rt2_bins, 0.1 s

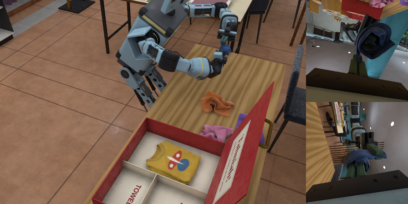R 519 -61 1080, 2 100 10, -17 -9 98, 4. L 502 -57 1137, -1 -100 5, 100 -1 2, 3. Base. Camera 785 -1650 2056, -32 67 -67, 90 43 0

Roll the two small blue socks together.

0 128 128 127 128 136 129 255 132 128 127 127 142 130 255 128 128 128
